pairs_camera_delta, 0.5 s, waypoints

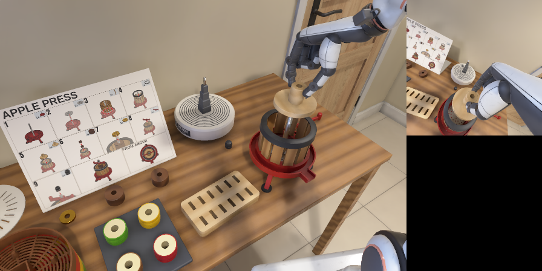R 244 -127 711, -19 78 60, -51 -60 62, 17, tips 21 40 176, 22 92 177, 9 64 89, -14 61 80, -31 59 72. Base. Camera 711, 0 -72 -69

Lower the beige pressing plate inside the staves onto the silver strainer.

position x=+0 y=+74 z=+70 rotation rx=+0.1 ry=+0.1 rz=+0.0 grip=-16 thumb thumb_x=+1 thumb_y=+16 thumb_z=-4 index index_x=+2 index_y=-16 index_z=-5 middle middle_x=+0 middle_y=+0 middle_z=+0 ring ring_x=+0 ring_y=+0 ring_z=+0 little little_x=+1 little_y=+0 little_z=+0
